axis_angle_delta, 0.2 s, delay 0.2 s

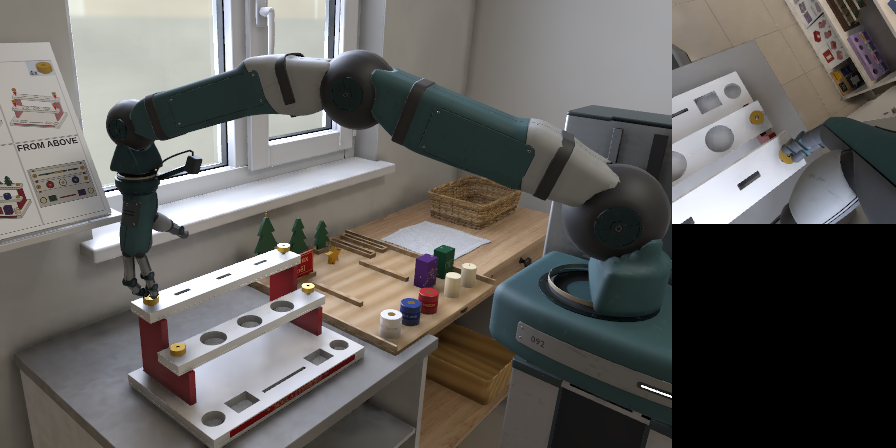R 286 -611 1027, -57 -19 -80, 76 24 -60, 96, tips 15 -12 123, 24 104 125, 6 105 124. Base. Camera 763 197 1439, -70 -63 -35, -68 73 3

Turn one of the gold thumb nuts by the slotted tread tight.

position: 0.3 3.7 -0.7; rotation: 0.01 0.00 -1.00 53.1; thumb: 0.0 0.0 0.1; index: 0.0 0.3 -0.1; middle: 0.0 0.2 0.1
base: 0.0 0.0 0.0
